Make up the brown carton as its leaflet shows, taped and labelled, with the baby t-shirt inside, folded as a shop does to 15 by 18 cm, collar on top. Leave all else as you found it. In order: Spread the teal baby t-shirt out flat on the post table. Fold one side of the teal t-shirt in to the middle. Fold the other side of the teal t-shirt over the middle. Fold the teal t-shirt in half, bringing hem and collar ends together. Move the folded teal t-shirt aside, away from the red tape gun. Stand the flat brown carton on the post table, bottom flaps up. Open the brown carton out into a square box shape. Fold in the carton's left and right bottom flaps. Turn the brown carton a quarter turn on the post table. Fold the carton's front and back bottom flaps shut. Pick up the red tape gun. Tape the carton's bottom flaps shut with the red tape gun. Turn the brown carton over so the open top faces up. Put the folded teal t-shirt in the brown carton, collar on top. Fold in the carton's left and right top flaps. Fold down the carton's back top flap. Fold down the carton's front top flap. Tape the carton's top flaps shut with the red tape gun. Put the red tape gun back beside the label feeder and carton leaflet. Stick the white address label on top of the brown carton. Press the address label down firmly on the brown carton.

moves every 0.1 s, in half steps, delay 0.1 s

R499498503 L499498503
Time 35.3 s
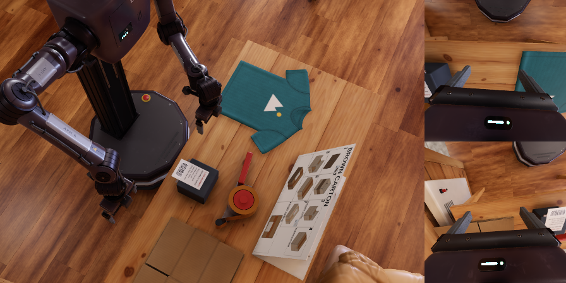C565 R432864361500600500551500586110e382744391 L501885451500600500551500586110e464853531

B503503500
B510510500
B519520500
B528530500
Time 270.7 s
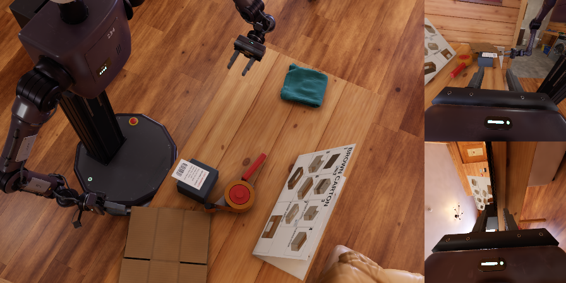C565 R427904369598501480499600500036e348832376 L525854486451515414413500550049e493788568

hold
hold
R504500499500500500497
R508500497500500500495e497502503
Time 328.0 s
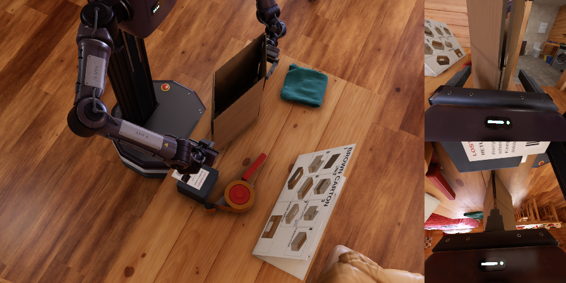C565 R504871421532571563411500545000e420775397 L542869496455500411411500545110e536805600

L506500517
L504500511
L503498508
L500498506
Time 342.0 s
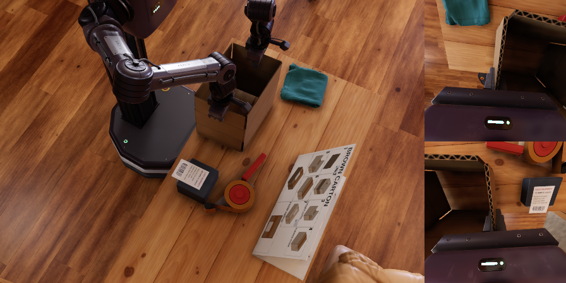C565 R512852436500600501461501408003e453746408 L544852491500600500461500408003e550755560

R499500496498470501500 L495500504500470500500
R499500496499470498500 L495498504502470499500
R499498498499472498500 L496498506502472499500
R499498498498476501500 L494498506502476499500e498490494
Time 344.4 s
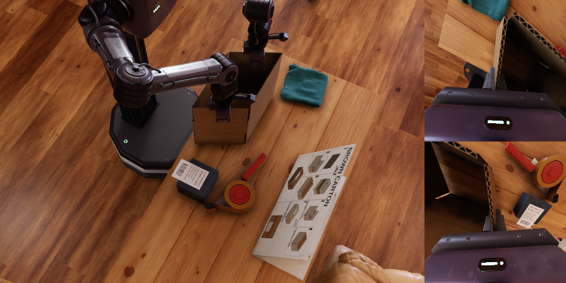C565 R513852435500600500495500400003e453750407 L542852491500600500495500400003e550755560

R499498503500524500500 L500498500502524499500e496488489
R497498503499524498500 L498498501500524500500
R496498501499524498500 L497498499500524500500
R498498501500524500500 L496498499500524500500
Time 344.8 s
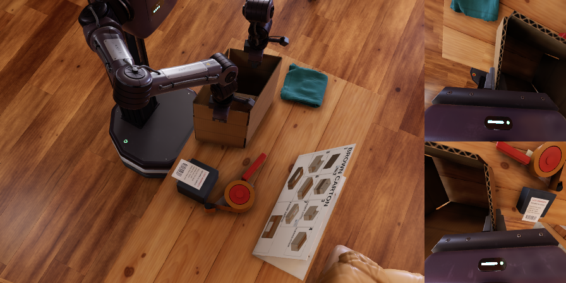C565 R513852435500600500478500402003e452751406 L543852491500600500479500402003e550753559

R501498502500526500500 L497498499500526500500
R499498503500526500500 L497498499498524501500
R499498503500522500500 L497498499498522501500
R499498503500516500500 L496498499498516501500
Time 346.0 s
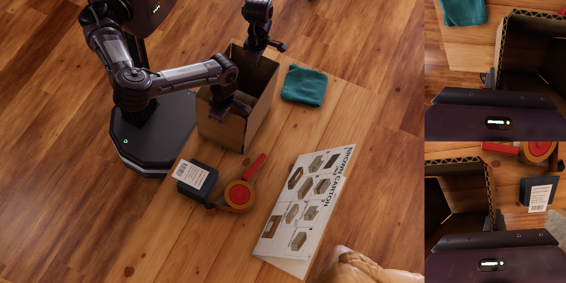C565 R513852435500600499454499411003e452753405 L543852490501600500454501411008e549752557

hold
hold
R497498503500500500506 L499500503500500500506
hold
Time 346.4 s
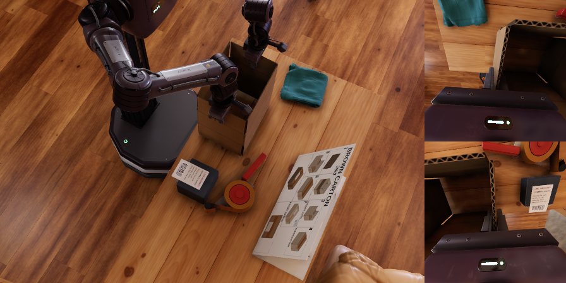C565 R513852435500600500454500411013e452753405 L542852490500600500454500411006e549752558

hold
hold
L496498501
L496498501500498500503
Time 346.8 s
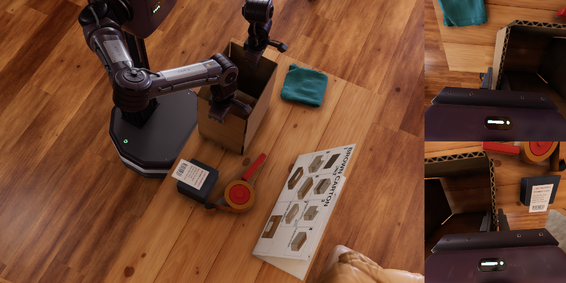C565 R513852435500600500454500411013e452753405 L542852490500600500454500411012e549752558

R498498501500500500503
hold
hold
hold
R499500503
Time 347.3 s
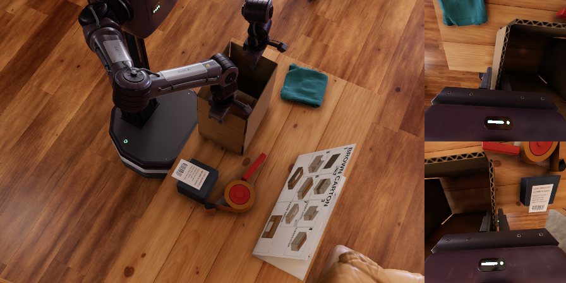C565 R513852435500600500454500411014e452753405 L542852490500600500455500411015e549752558

hold
hold
hold
R499490503 L499490503
R499480503499500498503 L499482503500500500503
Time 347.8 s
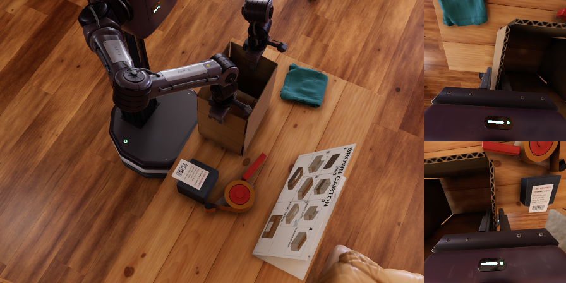C565 R513852435500600500454500411016e452753405 L542852490500600500455500411015e549752558

R499468503e498480505 L499468503
R496458501 L499458503500500500504
R498450501 L499450503
R499446503 L497446503
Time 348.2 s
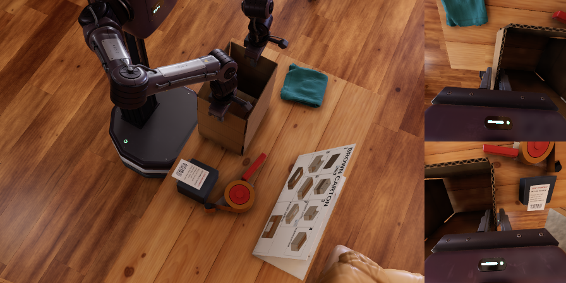C565 R513845435501600500454500411019e449748406 L542845490500600500455500411019e548748560

R499446503 L498446501e490468501
R499450503501500502503e497470510 L498450501e485462501
R498458501e500470513 L498458501e487468498
R498468501500500500497e500474511 L499468503e487472500
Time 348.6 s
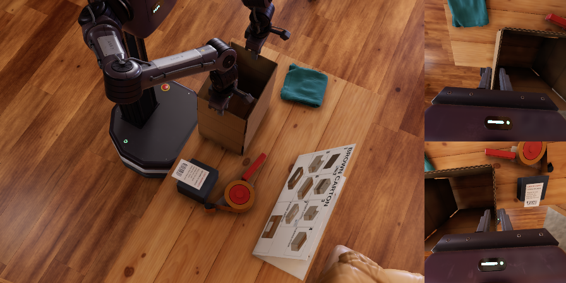C565 R513834435500600500454500411022e447742407 L542834490500600500455500411019e546740561

R496480501 L499480504498500501500e493482505
R494492500504500499500 L498492507496500501497
R487498494509500495500 L497500516491500505500
R482500489514500491500 L495500523484500510500
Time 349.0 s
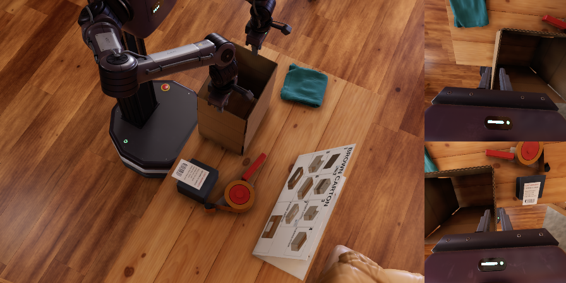C565 R512830435501600503454503411018e443741406 L542830491499600498454498411019e545738566

R478500491519500489497 L492500526481500511497
R476500491521498488500 L491500529478500510500
R479500495519498489497 L491500522480500509497
R485502499516500492500 L491502516484500508500
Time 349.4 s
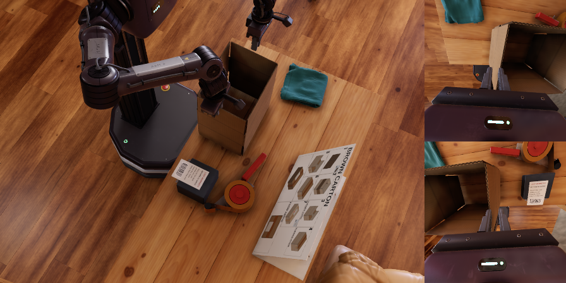C565 R508831432509598517455519413012e429747401 L541831497492598483456481412010e546744582

R489508504514500493497 L491510510486500507497
R489516506513500494500 L489518506486500509500
R490522508513500494497 L489522506487500506497
R490524508511500494500 L489524506489500506500
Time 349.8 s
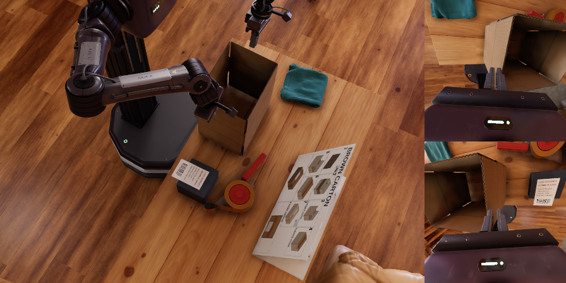C565 R505833433514595527457531415003e423752399 L539833498486595472457469415000e546749591

R490524508509500495497 L489524506491500505500
R494522506 L491520503492500503500
R496516508504500499500 L493514498
R501508510 L494510494
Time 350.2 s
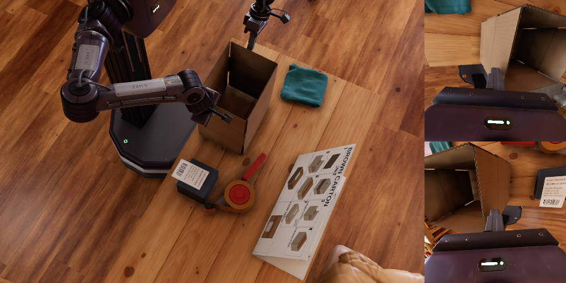C565 R504839434517593533458537417000e420755398 L537838499483593467458463417000e546753594

R506506517 L491506486
R510504524 L486504479
R512502528e529488505 L485502476
R512504530e529490503 L485504476e507494466
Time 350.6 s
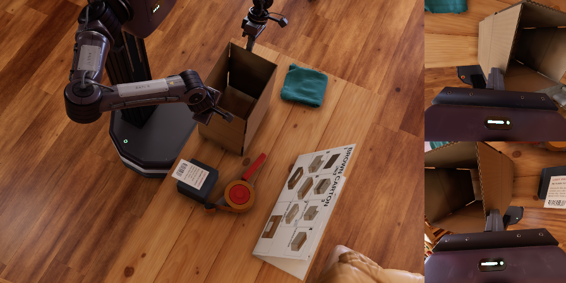C565 R505840437517593533458537418000e423755398 L536840495483593467458463417000e547753591

R512506530 L485506476
R512508528 L485508476
R512510528 L487510475
R512512528 L487512475
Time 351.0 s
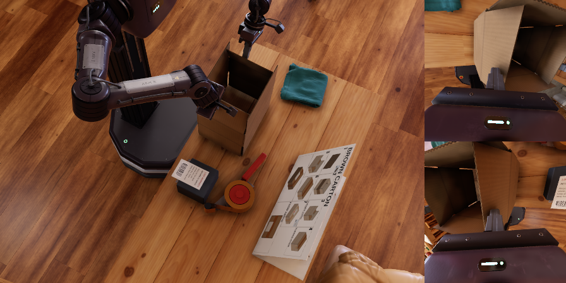C565 R509842443517593533457537417000e429754398 L532841490483593467458463417000e549753583

R510512528 L488514477
R509514526 L486514477
R509520526 L486518479
R510524524 L486524479
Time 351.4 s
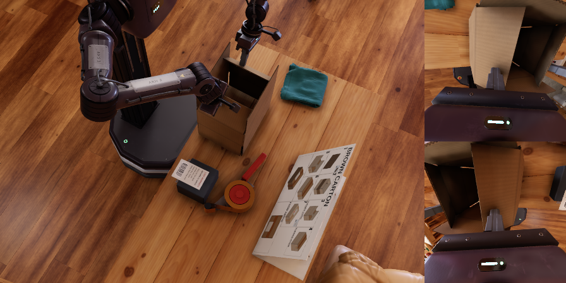C565 R511845448517593533457537417000e434755399 L530845485483593467458463417000e550755577

R510530522 L487532481
R509534520 L490534482
R506532517 L492530488
R502524512 L495522491
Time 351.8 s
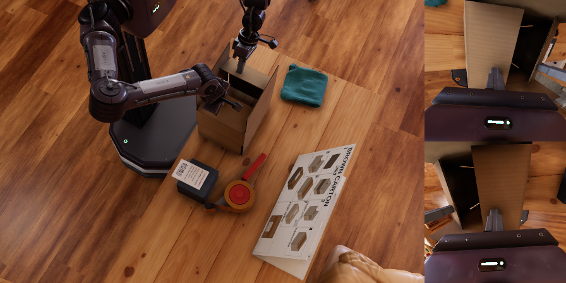C565 R513852451517593533458537417000e438758399 L528851481483593467458463417000e551758572

R501512508 L496514495
hold
hold
hold
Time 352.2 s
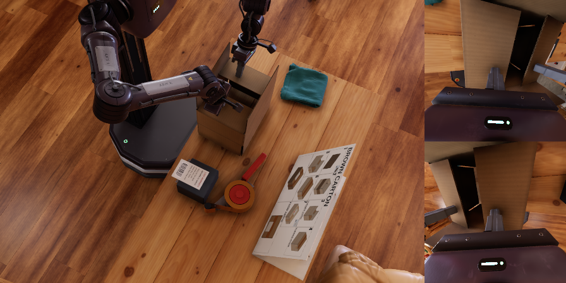C565 R514854452517593533458537417000e439759400 L528854480483593467458463417000e552759571

R499502504
R499504504 L498504501
R499508504 L498508501
R499512504 L498510501
R497514503 L498512501
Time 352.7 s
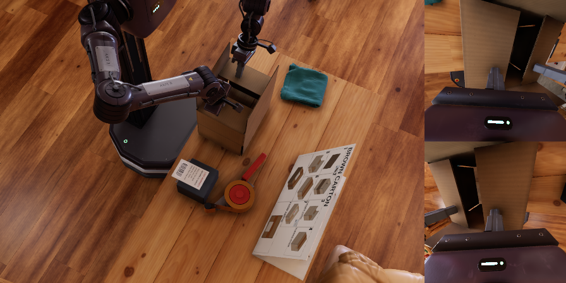C565 R514855452517593533458537417000e440759400 L528855480483593467458463417000e552760571

R497514503 L501514502e500502494
R496514501e510502503 L501514502
R496512501 L501512502
R496512501 L501514502
